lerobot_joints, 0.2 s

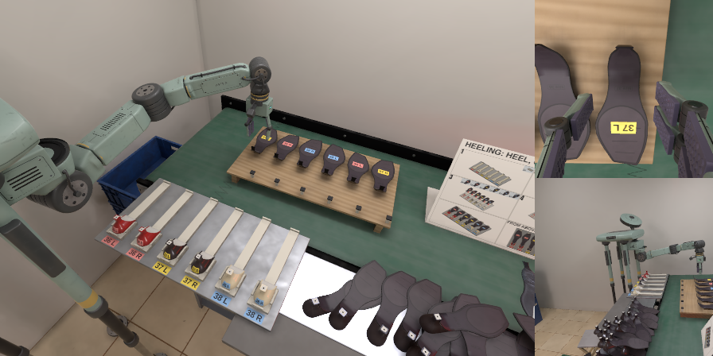R joints -13 99 81 59 -94 -102 -58, 842 -192 140, 0 0 -100, -18 98 0, 62. Torso joints 599. Base. Camera 100 -699 783, 60 37 -70, 55 -83 3
{"j1.pos": -12.8, "j2.pos": 99.2, "j3.pos": 81.5, "j4.pos": 59.4, "j5.pos": -93.8, "j6.pos": -101.9, "j7.pos": -57.9, "grip.pos": 52, "t1.pos": 598.9, "forward.pos": 0.0, "left.pos": 0.0, "turn_left.pos": 0.0}

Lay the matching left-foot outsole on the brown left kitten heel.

{"j1.pos": -13.2, "j2.pos": 98.8, "j3.pos": 83.8, "j4.pos": 60.1, "j5.pos": -94.8, "j6.pos": -99.6, "j7.pos": -58.0, "grip.pos": 52, "t1.pos": 596.7, "forward.pos": 0.0, "left.pos": -0.2, "turn_left.pos": 0.0}
